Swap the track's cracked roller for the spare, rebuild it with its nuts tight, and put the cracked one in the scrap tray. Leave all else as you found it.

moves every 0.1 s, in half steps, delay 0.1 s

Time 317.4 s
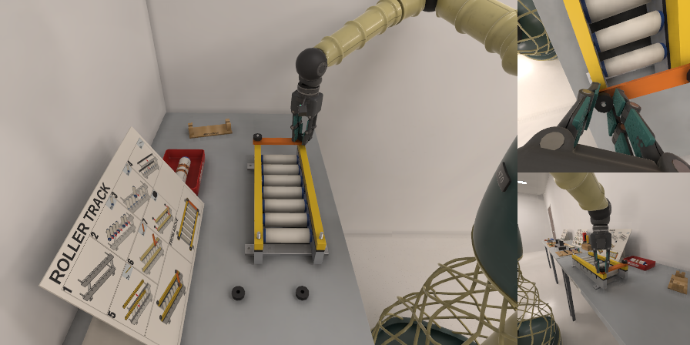C539 R539639467500600500421500562024e635544529

R502500501499602502500
R502500501500602500500e500500500
R502500499500604500500
R502500499500604500500e500500500
R502500499500604500500
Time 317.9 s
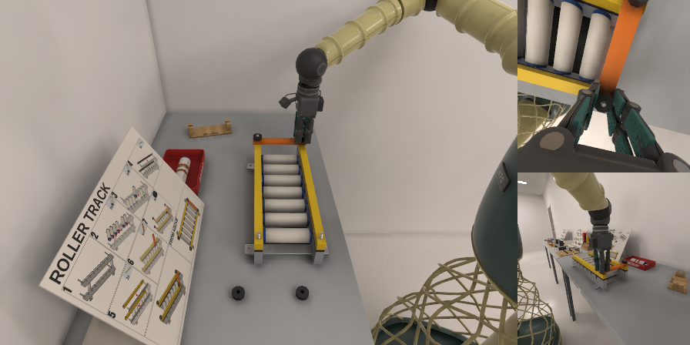C539 R539639467500600500508500600024e635544529

R502500499498604499500e502502501
R502500499498602501500
R502500499498602501500e506504502
R502500499498604499500
R502500499498604501500e506504502
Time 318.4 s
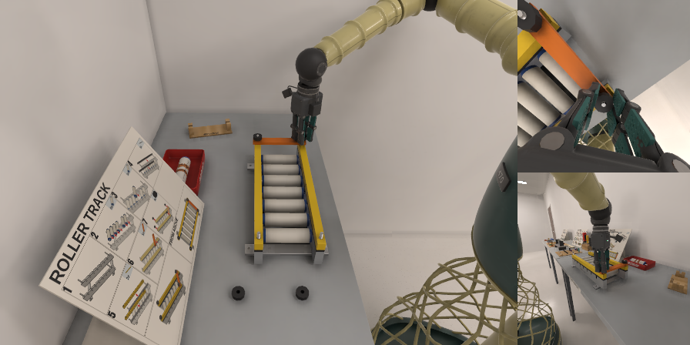C539 R539639467501600500587499549024e635544529

R501500498499604502500
R502500499499604502500e504504501
R501500498499602502500
R502500499499576502500
R502500499499536502500
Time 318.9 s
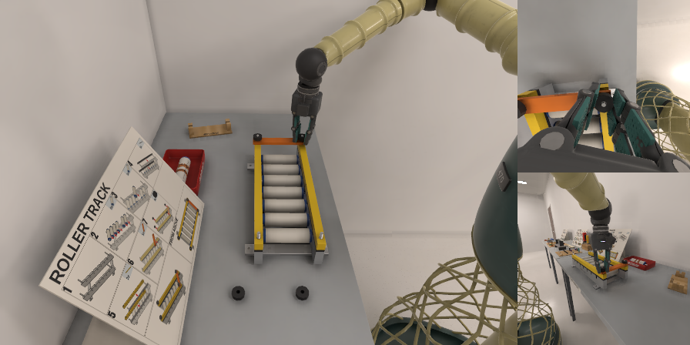C539 R539639467500600500593499464024e635544529

hold
hold
R501500498500500500512
hold
hold
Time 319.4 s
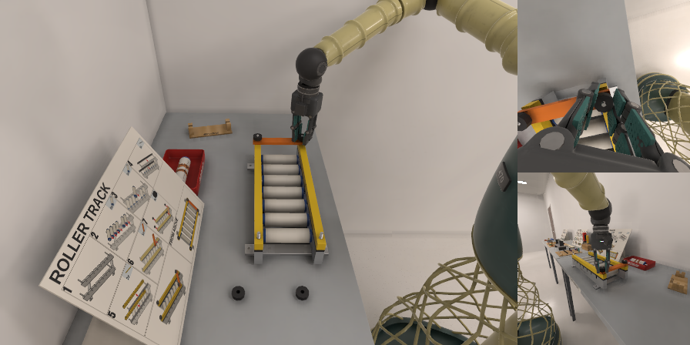C539 R539639467500600499587499450032e635543529

hold
R500500500500490500500e505508504
R500500500500452500500e505508504
R500500500500414500500
R501500498502398501500e500502500
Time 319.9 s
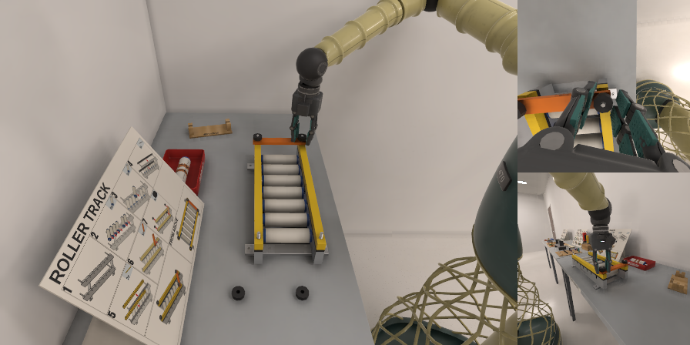C539 R539639467500600499596500473036e636544529

R499500496502398501500
R499500498501396498500e496500499
R500500500501396498500
R500500500500396500500e500502500
R501500498500396500500
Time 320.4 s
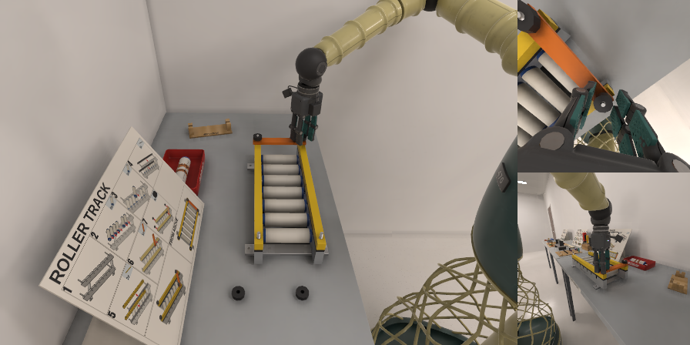C539 R539639467501600500576500565036e636544529

R501500498502396501500e498500499
R501500498502396501500e498504499
R501500498502396501500
R500500500500398500500e500502500
R500498500500396500500
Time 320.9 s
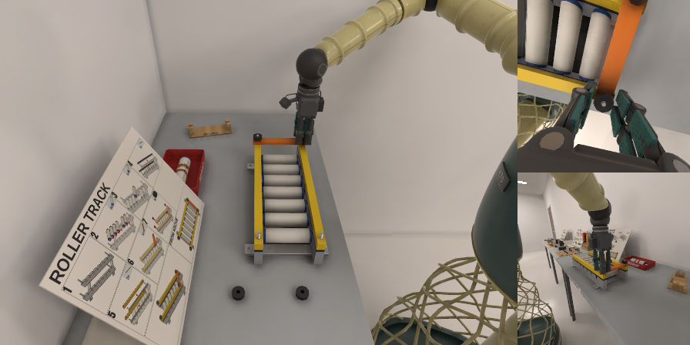C539 R539639467500600500498500600036e635544529

R501498498502396501500e500504500
R499500498502396501500
R499500498502398499500e501502502
R501500498501398498500
R501500498500396500500e504502501
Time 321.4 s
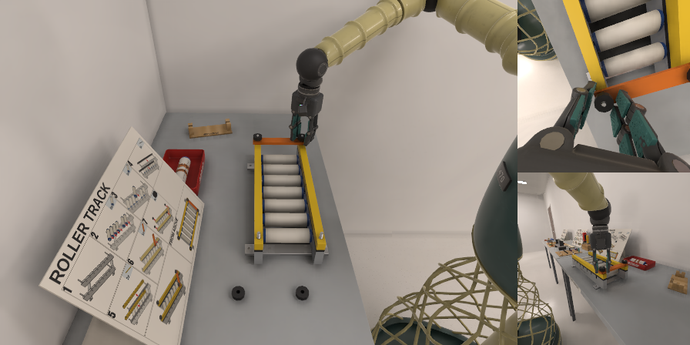C539 R539639467500600501411500546036e636545529

R500500500500396500500
R500500500502396501500e502502501
R501500498502398501500
R501500498500400500500e502504501
R501500498501402498500
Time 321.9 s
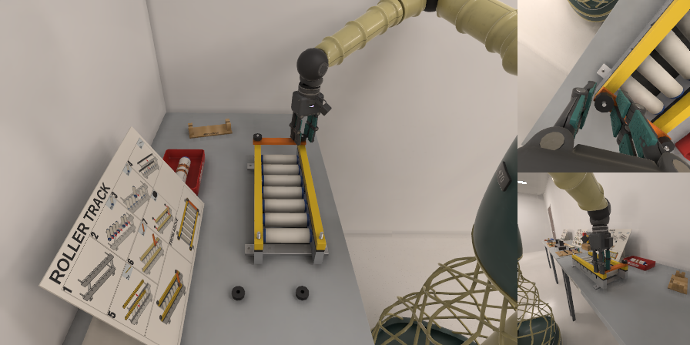C539 R539639467499600500412500452036e636544529

R500500500502404499500e498500499
R501500498502402501500
R501500498500400500500e502504501
R501500498500402500500
R500498500500404500500e502504501
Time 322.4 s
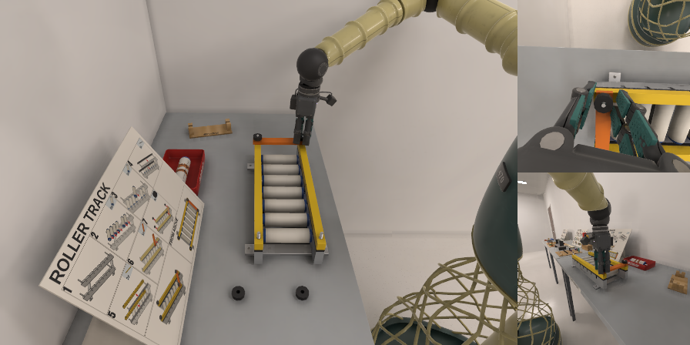C539 R539639467500600500486500401036e636545529

R500498500500430500500
R501500498500470500500
hold
R498498499502500501464
hold
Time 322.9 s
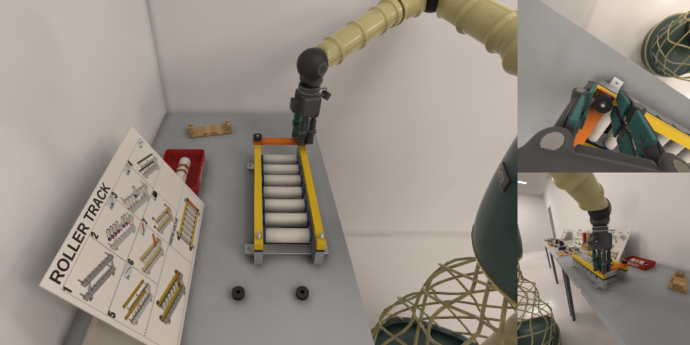C539 R539639467500600499527500404036e636545529

R501500498
hold
hold
hold
R501500498498544499500e500502500
R501500498498586499500
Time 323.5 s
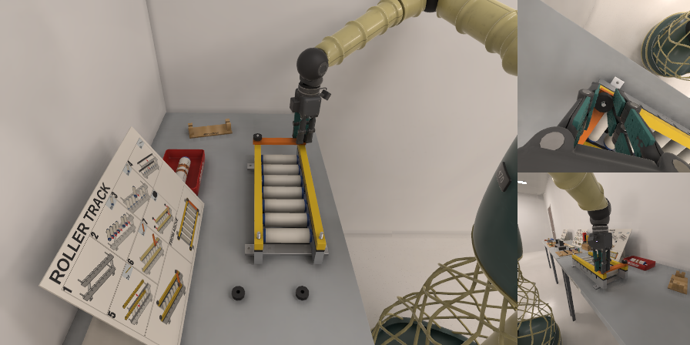C539 R539639467499600500526500404024e636545529

R501500498498600499500e500500500
R500500500498600499500
R500500500498600501500e502504501
R500500500498600501500
R500500500498600501500e502504501
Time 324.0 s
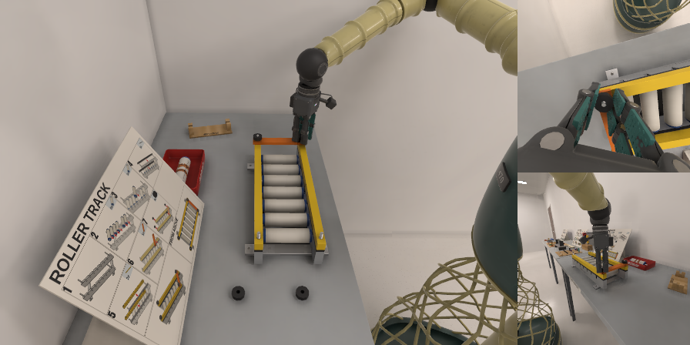C539 R539639467500600501442501419024e636544529

R500500500499602502500
R500500500499602502500e504502501
R500500500499602502500
R502500501499602502500e504504501
R502500501499602502500
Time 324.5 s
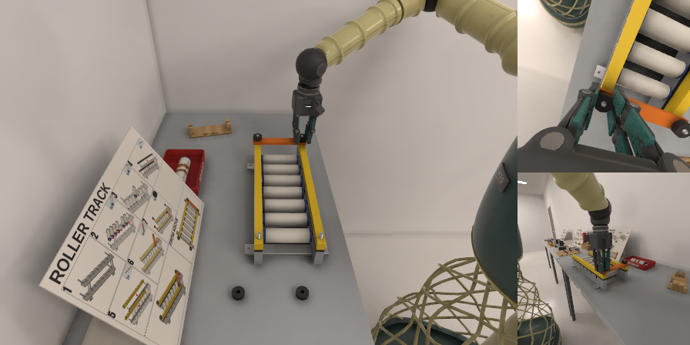C539 R539639467501600501400501491024e635544529

R502500501499602502500e502502501
R502500499499600502500
R502500501500600500500e500504500
R502500501500600500500
R502500501500602500500e502502501
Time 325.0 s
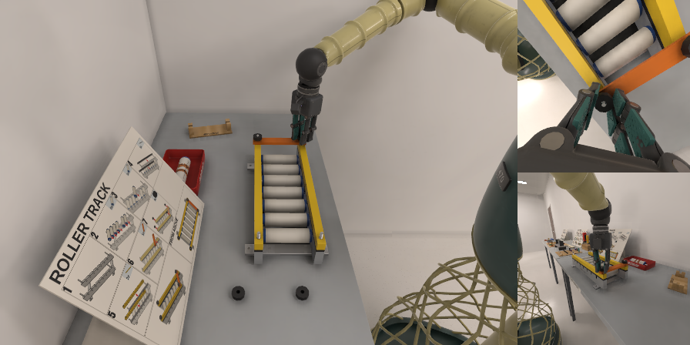C539 R539639467500600500435500576024e635544529

R502500501500602500500
R501500498500600500500e498500499
R501500498500602500500
R502500499500602500500e500502500
R502500501500598500500
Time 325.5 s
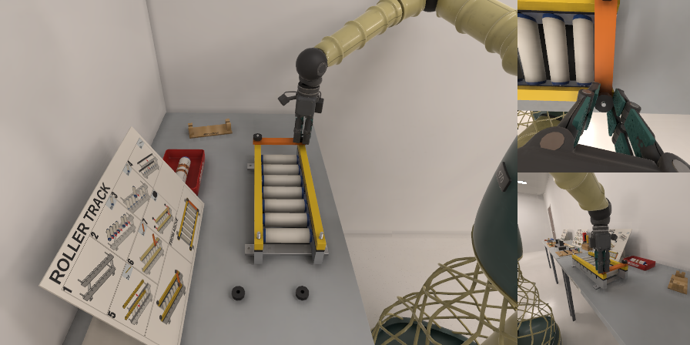C539 R539639467500600500533500594024e635544529

R502500501500572500500
R502500499500544500500
R501500498500520500500e500504500
hold
hold
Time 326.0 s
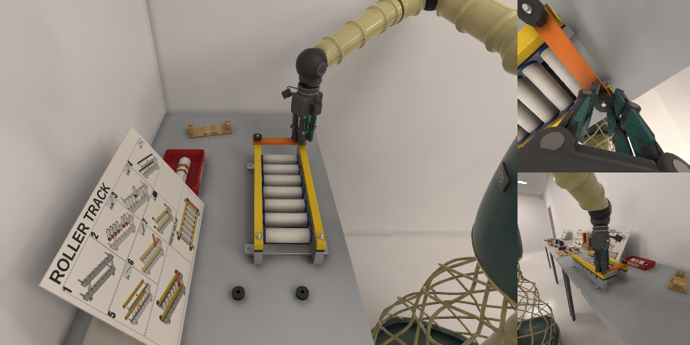C539 R539639467500600500578500562024e635544529

hold
R502500499500544500500
R502500499500582500500e500502500
R502500499500572500500
R502500499500544500500
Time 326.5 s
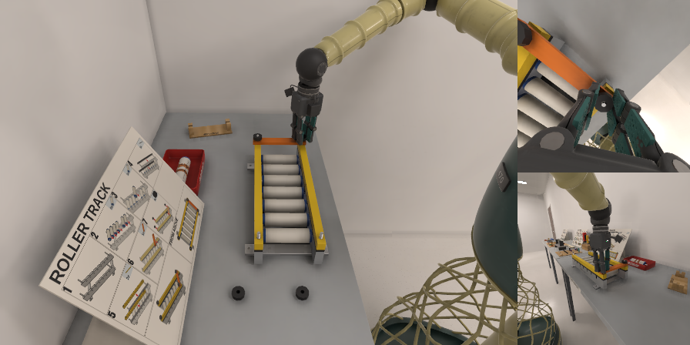C539 R539639467500600500593500536024e636544529

R501500498500522500500
hold
hold
R502500499500534500500
R502500499500566500500e500504500
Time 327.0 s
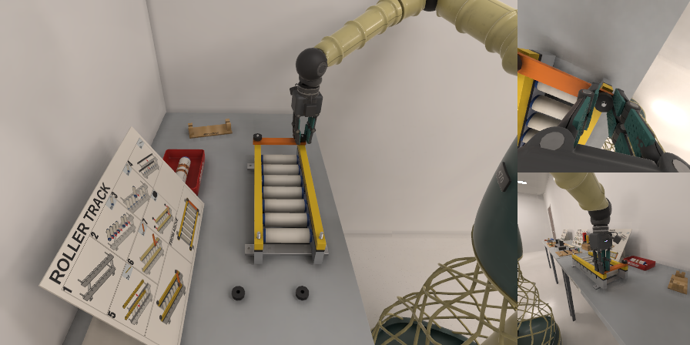C539 R539639467500600500599500516024e636544529

R502500499498578499500
R501500498500576500500
R501500498500562500500e498500499
R501500498500540500500
R502500499500520500500
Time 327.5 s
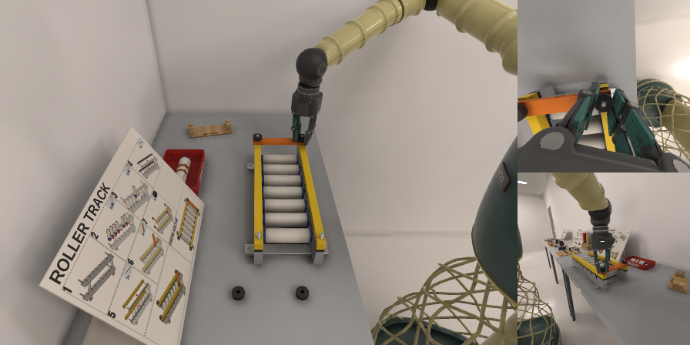C539 R539639467500600500590500457024e636544529

hold
hold
R501500498500502500512
hold
hold
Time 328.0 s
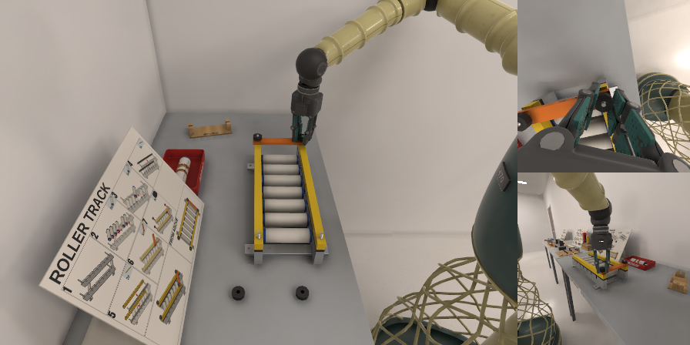C539 R539639467500600499586499450025e636544529

hold
R500500500500494500500
R500500500502456501500
R500500500502418501500e500504500
R499500498500400500500
